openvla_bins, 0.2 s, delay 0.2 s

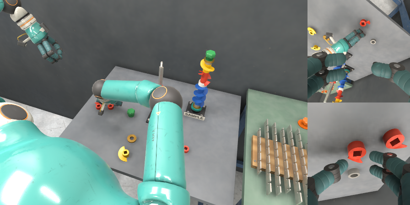R -208 1 998, -7 21 98, -96 -26 -1, 31, tips 0 -24 146, 12 23 147, -12 24 147. L -370 -177 824, 47 66 59, -19 -58 79, 32, tips 0 25 130, 12 -24 131, -12 -24 130. Base. Camera 763, 3 -69 -72

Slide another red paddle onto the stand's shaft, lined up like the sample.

128 130 130 128 128 128 61 128 128 128 128 128 128 128 128 128 128 128 128 128 128 128 66 128 128 128 128 128 128 128 128 128 128 128 128
